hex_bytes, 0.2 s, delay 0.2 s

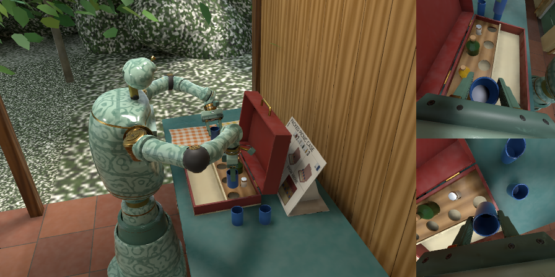R 49 980 1305, 1 100 1, -5 1 -100, 51. L -21 977 1669, 15 71 -69, -98 0 -21, 51. Base. Camera 1155, -3 52 86, 100 6 0

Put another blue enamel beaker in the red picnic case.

7A861589E7F67FB73DA0472D7C78A18ED816719A03800800800
